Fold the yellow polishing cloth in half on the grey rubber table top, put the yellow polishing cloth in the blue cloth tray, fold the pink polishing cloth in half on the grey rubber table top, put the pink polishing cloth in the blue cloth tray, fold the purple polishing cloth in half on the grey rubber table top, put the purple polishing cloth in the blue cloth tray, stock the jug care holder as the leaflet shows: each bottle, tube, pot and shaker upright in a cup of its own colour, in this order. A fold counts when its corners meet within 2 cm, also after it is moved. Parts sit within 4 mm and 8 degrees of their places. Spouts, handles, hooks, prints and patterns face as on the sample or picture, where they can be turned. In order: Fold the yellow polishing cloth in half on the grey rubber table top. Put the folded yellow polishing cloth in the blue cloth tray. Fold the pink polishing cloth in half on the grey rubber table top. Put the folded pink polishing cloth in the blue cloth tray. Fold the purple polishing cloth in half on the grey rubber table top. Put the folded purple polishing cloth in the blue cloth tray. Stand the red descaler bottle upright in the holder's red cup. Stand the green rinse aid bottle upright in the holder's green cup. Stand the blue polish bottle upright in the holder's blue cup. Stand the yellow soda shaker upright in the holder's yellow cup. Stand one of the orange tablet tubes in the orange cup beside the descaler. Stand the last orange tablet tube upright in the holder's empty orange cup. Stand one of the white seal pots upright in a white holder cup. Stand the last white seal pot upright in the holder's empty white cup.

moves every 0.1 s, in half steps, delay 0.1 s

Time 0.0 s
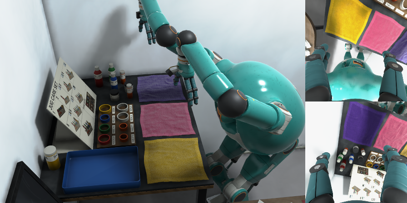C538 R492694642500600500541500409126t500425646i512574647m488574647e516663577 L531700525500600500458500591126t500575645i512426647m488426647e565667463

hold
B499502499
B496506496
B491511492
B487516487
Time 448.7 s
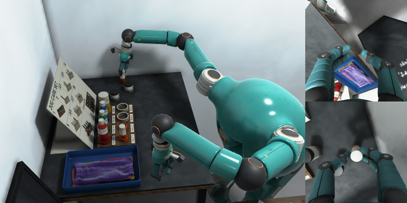C538 R455755652478597506523500597021t500480645i512517646m488519647e542705643 L507735448500600500445500417025t500521645i512480646m488479646e569687407

R500468497m500488496
R500460494
R500456492499500501500
R502454482e496498499
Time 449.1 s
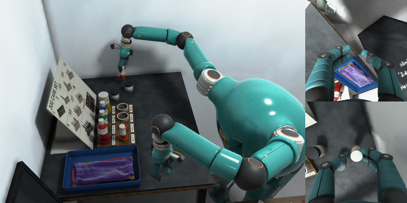C538 R455747651478597505523500597020t500480646i512516646m488518647e542704642 L507735448500600500445500417025t500521645i512480646m488479646e569687407

R502454465e493502498
R502460448
R504472438
R505486434500502500500
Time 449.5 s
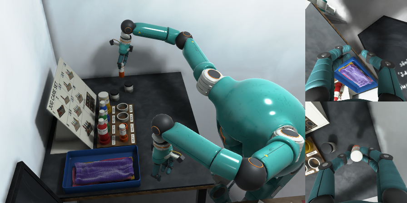C538 R456738643477597505523500597020t500480646i512516646m488518647e541703642 L507735448500600500445500417025t500521645i512480646m488479646e569687407

R505496431499504499500
R505500431499506499500
R505500431e489504497
R505500431500504500500
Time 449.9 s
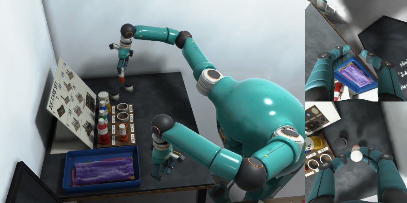C538 R457737627478597506526500596020t500480646i512516646m488518647e540702641 L507735448500600500445500417025t500521645i512480646m488479646e569687407

R507500429500506500500
R506500428499506499500
R507500427499506499500
R506500428
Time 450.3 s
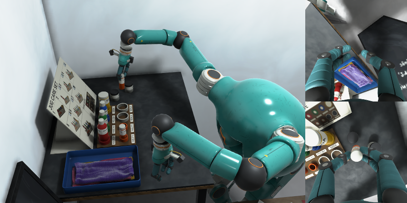C538 R459737612478597507530500595020t500480646i512516646m488518647e536701640 L507735448500600500445500417025t500521645i512480646m488479646e569687407

R506500428500504500500
R506500428500506500500
R506500428499506499500
R506500428499504499500
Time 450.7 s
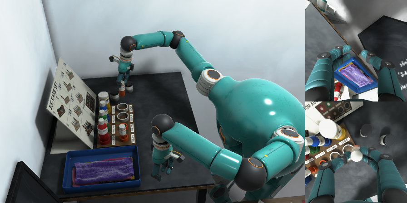C538 R460737596478597508534500594020t500480646i512516646m488518647e530699637 L507735448500600500445500417025t500521645i512480646m488479646e569687407

R507500427497504500500
R507502424499504501500
R506504422500504500500
R506504422499504499500
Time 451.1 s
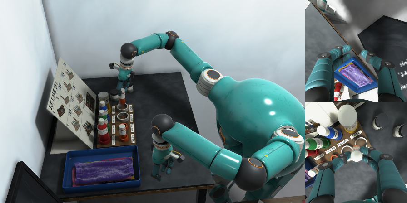C538 R461737579478597508537500593020t500480646i512516646m488518647e522697631 L507735448500600500445500417025t500521645i512480646m488479646e569687407

R506506425499504499500
R504506429500504500500
R504508432500504500500
R502510439500504500500e467488463
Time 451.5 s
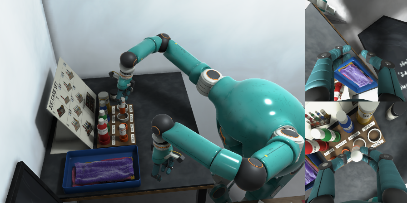C538 R462738563479597509540500592020t500480646i512516646m488518647e512696623 L507735448500600500445500417025t500521645i512480646m488479646e569687407

R501510452500504500500
R501510463
R499518473
R498520480
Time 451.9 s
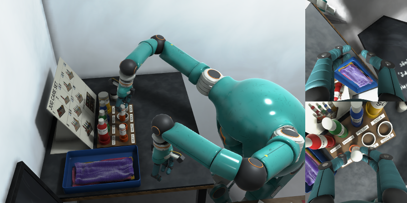C538 R463742553479597510542500591020t500480646i512516646m488518647e505694615 L507735448500600500445500417025t500521645i512480646m488479646e569687407

R499520487
R499514493
hold
hold
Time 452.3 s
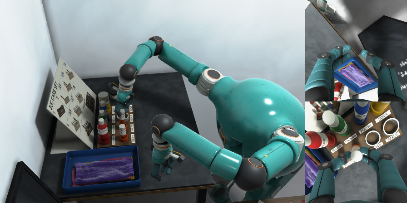C538 R462745551479597510542500591020t500480646i512516646m488518647e504695614 L507735448500600500445500417025t500521645i512480646m488479646e569687407

hold
R500500500499502499500
R500502500499502496500
R500504500500500494500
R499506499500500494500
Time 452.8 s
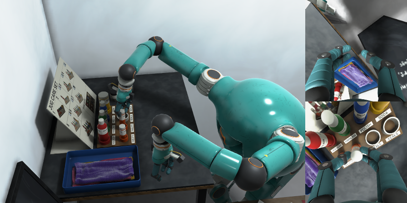C538 R462745551481598509543500590020t500480646i512516646m488518647e504695614 L507735448500600500445500417025t500521645i512480646m488479646e569687407

R499508499501500496500
R500508500
R500508500
R500506500
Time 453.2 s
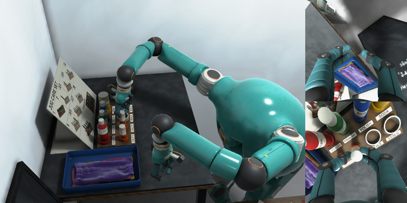C538 R462747551484598510543498590020t500480646i512516646m488518647e503695613 L507735448500600500445500417025t500521645i512480646m488479646e569687407

R500506500
R500506500
R500506500
R500508500
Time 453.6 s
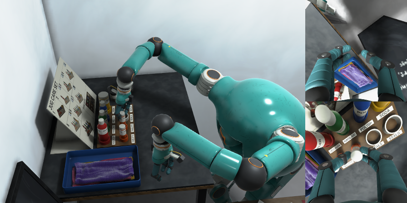C538 R462748551484598510543498590020t500480646i512516646m488518647e503695613 L507735448500600500445500417025t500521645i512480646m488479646e569687407

R501508501
R501508501
R500508500
R499508499
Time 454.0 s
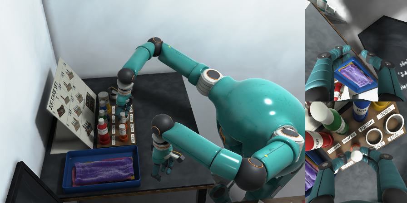C538 R462750551484598510543498590020t500480646i512516646m488518647e503696613 L507735448500600500445500417025t500521645i512480646m488479646e569687407

R499506499
R500504500
hold
R500502500
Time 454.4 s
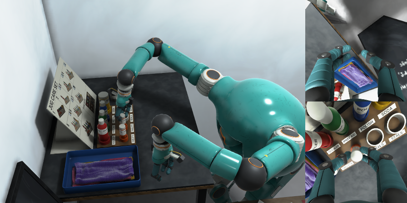C538 R462751551484598510543498590020t500480646i512516646m488518647e503696613 L507735448500600500445500417025t500521645i512480646m488479646e569687407

R500504500
R500504500
R500500500
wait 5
Ri500493498m500489496
Rt500505498i500497499m500495498
Rt500499500i500501500m500501500
Rt500498500i500502500m500502500
Rt500497500i500503500m500503500
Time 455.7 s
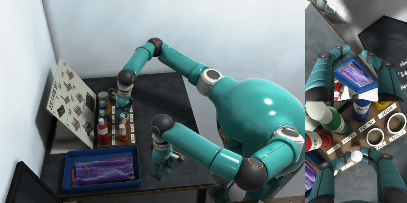C538 R462752551484598510543498590024t500479646i512518646m488520647e503696613 L507735448500600500445500417025t500521645i512480646m488479646e569687407

Rt500496500i500504500m500504500
Rt500491500i500510500m500510500
Rt500493500m500508500
hold
Rm500502499
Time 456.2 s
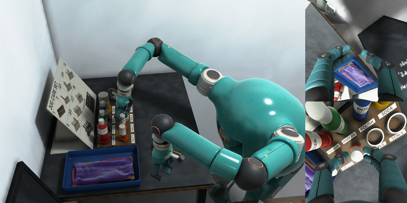C538 R462752551484598510543498590038t500471646i512526647m488528647e503696613 L507735448500600500445500417025t500521645i512480646m488479646e569687407

hold
Ri500501500
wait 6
R503488500t500494500i500506500m500506500
R504474499499500501500t500489500i500511500m500511500
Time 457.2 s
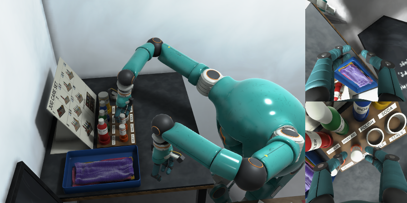C538 R462751551484598510543498590043t500470646i512529647m488529646e503696613 L507735448500600500445500417025t500521645i512480646m488479646e569687407

R507460499499500504500m500510500
R508456500500500506500
R508468509
R507482524500504500500
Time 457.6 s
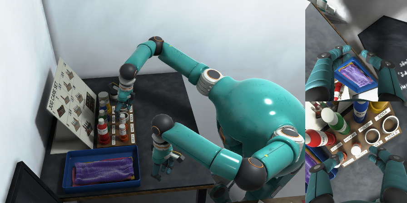C538 R464743551481598509543500590063t500460646i512539647m488539646e504695614 L507735448500600500445500417025t500521645i512480646m488479646e569687407

R503490550499506499500
R499494571499506499500
R496498585500504497500
R493498590500506497500
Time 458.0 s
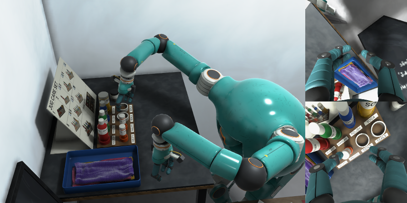C538 R464741563482598509546500589064t500459646i512539646m488540646e510695621 L507735448500600500445500417025t500521645i512480646m488479646e569687407

R491500586499506499500
R490500579499506499500
R487504576500506497500
R485508573500506497500
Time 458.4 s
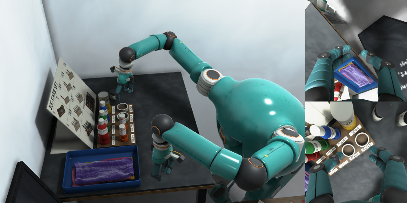C538 R462741581484598509550500586064t500459646i512540646m488540646e520697630 L507735448500600500445500417025t500521645i512480646m488479646e569687407

R480510572499506499500
R478512572497506497500e520510514
R476516570499506496500
R476518565500506497500
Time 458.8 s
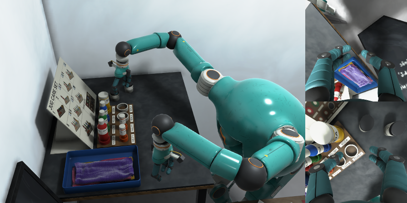C538 R458744597487599508554500584064t500459646i512540646m488540646e526698634 L507735448500600500445500417025t500521645i512480646m488479646e569687407

R475522558500506500500
R474524550500506500500
R474528539
R474532528
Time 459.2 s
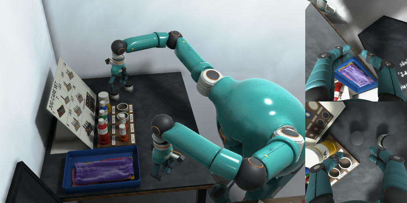C538 R452749609489599508558500582064t500459646i512540646m488540646e527698635 L507735448500600500445500417025t500521645i512480646m488479646e569687407

R478528518
R486522511
R493510504
hold
